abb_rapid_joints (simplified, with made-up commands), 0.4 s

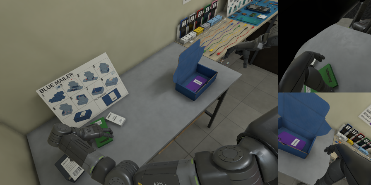R joints 35 58 -9 126 61 -90 32, 439 -290 952, 2 9 -100, 99 14 3, 96, tips 15 -11 124, 24 104 125, 6 104 125, -10 40 66, -21 39 59. L joints 56 59 -20 45 88 -111 -109, 437 560 861, 6 0 -100, -4 100 0, 96, tips 15 12 123, 24 -105 124, 6 -106 126, -10 -40 66, -22 -39 59. Torso joints 241. Base. Camera 34 431 1575, 62 -19 -76, -45 -88 -14
T_ROB_R: MoveAbsJ [34.7,57.7,-9.3,126.4,60.9,-89.8,31.7], v10, fine, tool0;
T_ROB_R: g_MoveTo 96.0;
T_ROB_R: Set_thumb [15.0,-10.7,123.5];
T_ROB_R: Set_index [23.8,104.1,124.5];
T_ROB_R: Set_middle [6.3,104.2,125.2];
T_ROB_R: Set_ring [-9.7,39.9,66.2];
T_ROB_R: Set_little [-21.1,39.1,59.4];
T_ROB_L: MoveAbsJ [55.7,59.4,-19.5,45.1,88.2,-110.6,-108.6], v10, fine, tool0;
T_ROB_L: g_MoveTo 96.0;
T_ROB_L: Set_thumb [15.5,11.9,123.1];
T_ROB_L: Set_index [23.7,-105.3,124.4];
T_ROB_L: Set_middle [6.3,-105.8,125.8];
T_ROB_L: Set_ring [-10.0,-39.9,66.1];
T_ROB_L: Set_little [-21.8,-38.7,59.1];
Set_torso [240.5];
Set_base [0.0,0.0,0.0];

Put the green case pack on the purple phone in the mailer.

T_ROB_R: MoveAbsJ [34.6,57.7,-9.3,126.4,60.9,-89.8,31.7], v10, fine, tool0;
T_ROB_R: Set_thumb [15.0,-10.9,123.1];
T_ROB_R: Set_ring [-9.8,40.0,66.2];
T_ROB_R: Set_little [-21.5,38.7,60.0];
T_ROB_L: MoveAbsJ [47.6,62.6,-13.5,54.2,92.4,-101.9,-91.4], v100, fine, tool0;
T_ROB_L: Set_thumb [15.6,11.5,123.4];
T_ROB_L: Set_index [23.5,-105.7,124.0];
T_ROB_L: Set_middle [6.6,-105.5,125.1];
T_ROB_L: Set_ring [-10.1,-39.9,66.3];
T_ROB_L: Set_little [-20.7,-38.9,58.5];
Set_base [0.0,0.1,0.0];
